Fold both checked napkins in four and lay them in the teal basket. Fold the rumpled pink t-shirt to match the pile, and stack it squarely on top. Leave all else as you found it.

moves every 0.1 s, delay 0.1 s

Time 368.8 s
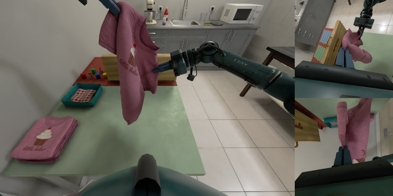C543 R505561361409541509496512401003e602548296 L478508352548569555515555418003e396508287 E500543

R512485506506504490500 L487500509501499504500
R513484506507504489500 L486501509501500504500
R513482506507504489500 L487502509502500504500
R513480506507504488500 L486503509502499504500
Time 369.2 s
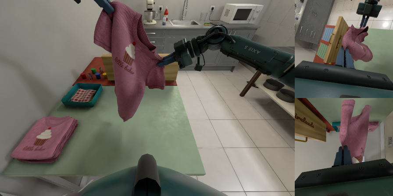C543 R510555363417553519493523403003e604539296 L473508356544571556512557419003e396508287 E500543

R513479506507504488500 L486504510501499504500
R512479506507504488500 L487505510501499504500
R511477506508505488500 L488506511501500504500
R510477506508505488500 L490506510502500504500
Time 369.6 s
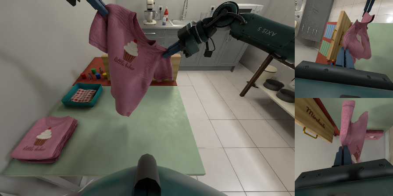C543 R516546366429564530492534406003e605529295 L467510360539572558510559420003e395509287 E500543

R509476506507504488500 L490507510502499504500
R508477506507504489500e493475499 L492507510501499504500
R506477506507504489500e493475497 L493507511501500504500
R505478505507504489500 L495506510501500504500
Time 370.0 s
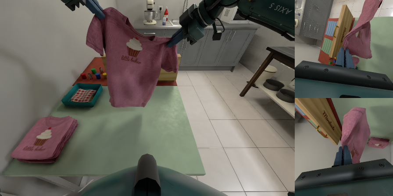C543 R519536369443571541492546411003e603519294 L463513364534573559507561421003e395510287 E500543

R504478505507504489500 L495506510501499504500
R504480505507504490500 L496506509501499503500
R503481505506504490500 L497505508502500503500
R502483505505503491500 L498504508502500503500
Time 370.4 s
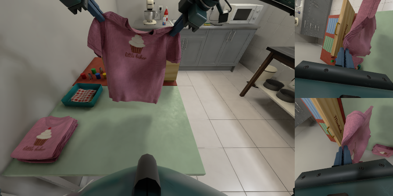C543 R521527371457574552495555417003e599510293 L461516368530574561504562422003e396511289 E500543

R500484504505503492500 L498503507501500503500
R501486504505503493500 L499503507501500503500
R501487504505503493500 L500502506
R501490503504502494500 L500502505501499502500e503496501
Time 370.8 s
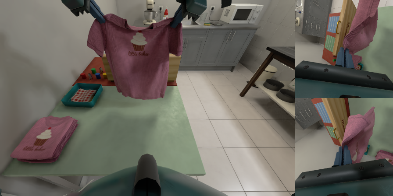C543 R522520373468574559498561421003e594504293 L461517371527574562502564423003e398511290 E500543

R500492502503501495500 L499501504
R500496501 L500500502500500501500
hold
hold
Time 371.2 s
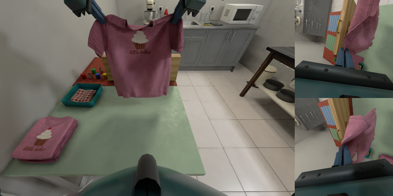C543 R522518373473574562501564423003e592501293 L461518373525574562501564423003e399510290 E500543

hold
hold
hold
hold
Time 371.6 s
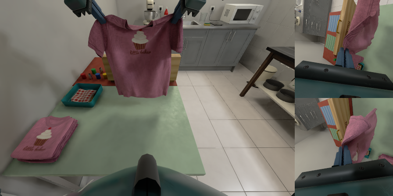C543 R522518373473574562501564423003e592501293 L461518373525574562501564423003e399510290 E500543

hold
hold
hold
hold
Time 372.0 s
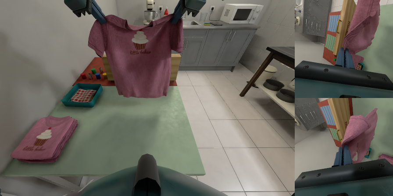C543 R522518373473574562501564423003e592501293 L461518373525574562501564423003e399510290 E500543

hold
hold
hold
hold
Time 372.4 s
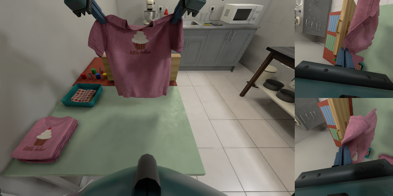C543 R522518373473574562501564423003e592502293 L461518373525574562501564423003e399510290 E500543

hold
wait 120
R500500514502500500500 L499500513502500500500
R501501527504500500500 L498501526504500500500
R501503533505501500500 L498503532505500500500
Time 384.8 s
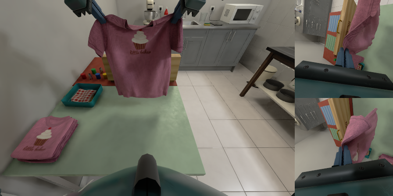C543 R522518375473573562501565424003e591502294 L461518375525573563501565424003e399510291 E500543

R501504530505501500500 L499504530505500501500
R501503527506500500500 L499503527505500501500
R501505525506500500500 L499504525505500500500
R501506524505500500500 L499506524506500500500
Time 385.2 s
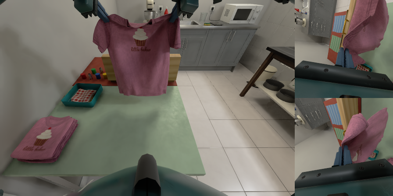C543 R522519388473569567501570429003e586505298 L460519387525569567500570428003e405512295 E500543

R501507523505500500500 L499507522506500500500e506504505
R501507520505500500500 L499507520505500500500
R500508518505500500500 L499506518505500500500
R501508516505500500500 L500508516505500500500
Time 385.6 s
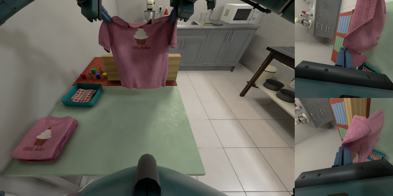C543 R522522398473564572501575434003e582508301 L460522397525564573500575434003e408514298 E500543

R501509515505500500500 L499509515505500500500
R500509513505500500500 L499510513505500500500
R500510510505501500500 L499510510505500500500
R500510508505501500500 L499510508505500500500
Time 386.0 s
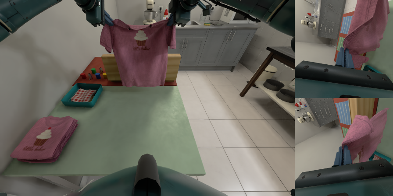C543 R522525404473559576501579439003e581511303 L459525403525559577500579439003e409518300 E500543

R501509506505500500500 L499510507505499500500
R501510505505500500500e505503499 L500511505505499500500
R501512503504500500500e506502499 L500511502504500500500
R500512500 L500511500
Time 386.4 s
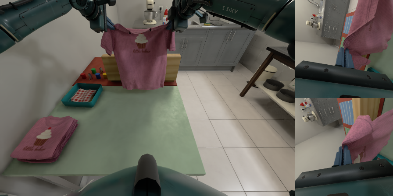C543 R522530407474553581501584445003e582513303 L459530406525553581501583445003e407521300 E500543

R500514498 L500514498
R500516496499500500500 L500517496499500500500
R500518495498500500500 L500518495498500500500
R500519494498500500500 L500520494498500500500
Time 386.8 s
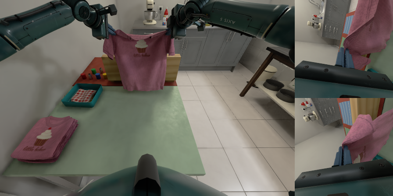C543 R522536406473552581501584446003e584516303 L459536406525552582501584446003e405524299 E500543

R500521493498500500500 L500521493498500500500
R500521492498500500500 L500521492498500500500e492504495
R499521491498500500500 L500521491498500500500
R500521489497500500500 L500520489497500500500
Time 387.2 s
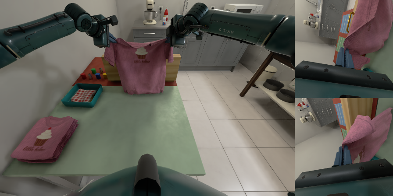C543 R522545404473555579501583444003e587518302 L459545403525555580501582443003e402527298 E500543

R500520487496500500500 L500520488496500501500
R500520485496500499500 L501521485496500501500
R500520482496501499500 L500521482496499500500
R500521479496501500500e510500495 L500521478496499500500
